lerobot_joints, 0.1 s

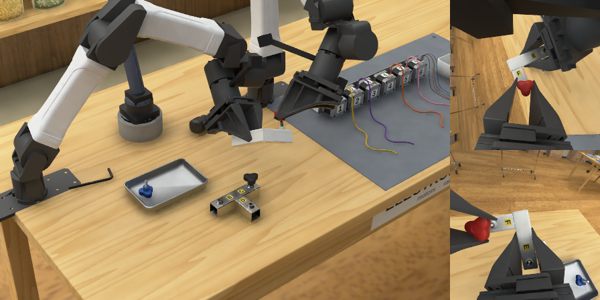R joints 76 39 77 76 152 -100, 323 63 145, 84 -30 -45, -14 -92 36, 25. L joints 8 -9 117 46 49 62, 327 122 176, 23 -69 -68, -62 44 -65, 28. Camera 1216 -700 986, -63 49 -60, 60 80 2
{"right_j1.pos": 76.5, "right_j2.pos": 38.7, "right_j3.pos": 77.2, "right_j4.pos": 76.4, "right_j5.pos": 152.5, "right_j6.pos": -99.9, "right_grip.pos": 33, "left_j1.pos": 7.7, "left_j2.pos": -8.5, "left_j3.pos": 117.1, "left_j4.pos": 46.4, "left_j5.pos": 49.1, "left_j6.pos": 62.0, "left_grip.pos": 37}

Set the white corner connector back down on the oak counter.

{"right_j1.pos": 76.6, "right_j2.pos": 38.7, "right_j3.pos": 77.2, "right_j4.pos": 76.4, "right_j5.pos": 152.5, "right_j6.pos": -100.0, "right_grip.pos": 19, "left_j1.pos": 5.5, "left_j2.pos": -18.2, "left_j3.pos": 132.9, "left_j4.pos": 28.2, "left_j5.pos": 45.2, "left_j6.pos": 88.2, "left_grip.pos": 33}
